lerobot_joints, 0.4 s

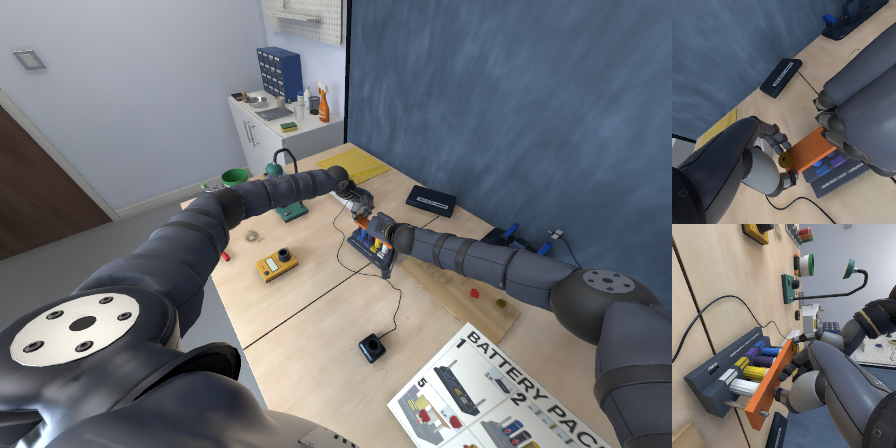R joints 80 -2 -115 63 30 -24 19, 646 145 115, 67 -7 -74, 12 99 1, 2, tips 15 35 124, 16 59 125, 6 44 74, -10 40 66, -21 39 59. L joints 66 39 -77 66 71 -44 6, 687 245 115, -1 0 -100, -92 38 1, 30, tips 16 -24 124, 23 -69 125, 6 -69 125, -10 -41 61, -22 -40 54. Torso joints 713. Base. Head 29 46. Camera 119 38 686, 61 33 -71, 48 -88 0
{"right_j1.pos": 79.6, "right_j2.pos": -2.3, "right_j3.pos": -115.1, "right_j4.pos": 63.5, "right_j5.pos": 30.5, "right_j6.pos": -24.1, "right_j7.pos": 18.5, "right_grip.pos": 2, "right_thumb_x.pos": 14.6, "right_thumb_y.pos": 34.6, "right_thumb_z.pos": 124.2, "right_index_x.pos": 15.7, "right_index_y.pos": 58.8, "right_index_z.pos": 125.5, "right_middle_x.pos": 6.4, "right_middle_y.pos": 43.9, "right_middle_z.pos": 74.4, "right_ring_x.pos": -9.7, "right_ring_y.pos": 40.0, "right_ring_z.pos": 66.3, "right_little_x.pos": -21.3, "right_little_y.pos": 38.9, "right_little_z.pos": 59.5, "left_j1.pos": 66.2, "left_j2.pos": 38.8, "left_j3.pos": -77.3, "left_j4.pos": 65.9, "left_j5.pos": 71.1, "left_j6.pos": -43.9, "left_j7.pos": 5.6, "left_grip.pos": 31, "left_thumb_x.pos": 16.1, "left_thumb_y.pos": -24.2, "left_thumb_z.pos": 124.0, "left_index_x.pos": 23.5, "left_index_y.pos": -69.0, "left_index_z.pos": 125.1, "left_middle_x.pos": 5.8, "left_middle_y.pos": -69.4, "left_middle_z.pos": 125.1, "left_ring_x.pos": -10.2, "left_ring_y.pos": -40.7, "left_ring_z.pos": 60.9, "left_little_x.pos": -21.7, "left_little_y.pos": -39.9, "left_little_z.pos": 54.5, "t1.pos": 712.9, "forward.pos": 0.0, "left.pos": 0.0, "turn_left.pos": 0.0, "pan.pos": 28.5, "tilt.pos": 45.7}

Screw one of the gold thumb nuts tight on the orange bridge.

{"right_j1.pos": 79.2, "right_j2.pos": -2.8, "right_j3.pos": -115.9, "right_j4.pos": 62.2, "right_j5.pos": 31.5, "right_j6.pos": -23.4, "right_j7.pos": 18.1, "right_grip.pos": 3, "right_thumb_x.pos": 17.6, "right_thumb_y.pos": 34.8, "right_thumb_z.pos": 124.3, "right_index_x.pos": 15.6, "right_index_y.pos": 60.6, "right_index_z.pos": 126.1, "right_middle_x.pos": 6.3, "right_middle_y.pos": 43.7, "right_middle_z.pos": 74.6, "right_ring_x.pos": -9.7, "right_ring_y.pos": 40.1, "right_ring_z.pos": 66.4, "right_little_x.pos": -21.4, "right_little_y.pos": 39.0, "right_little_z.pos": 60.2, "left_j1.pos": 62.8, "left_j2.pos": 37.7, "left_j3.pos": -72.7, "left_j4.pos": 70.4, "left_j5.pos": 51.7, "left_j6.pos": -50.4, "left_j7.pos": 31.9, "left_grip.pos": 31, "left_thumb_x.pos": 15.3, "left_thumb_y.pos": -24.4, "left_thumb_z.pos": 124.0, "left_index_x.pos": 23.4, "left_index_y.pos": -69.5, "left_index_z.pos": 125.1, "left_middle_x.pos": 5.8, "left_middle_y.pos": -69.2, "left_middle_z.pos": 125.1, "left_ring_x.pos": -10.0, "left_ring_y.pos": -40.8, "left_ring_z.pos": 64.1, "left_little_x.pos": -20.9, "left_little_y.pos": -38.8, "left_little_z.pos": 59.6, "t1.pos": 712.6, "forward.pos": 0.0, "left.pos": 0.0, "turn_left.pos": 0.0, "pan.pos": 28.5, "tilt.pos": 45.7}
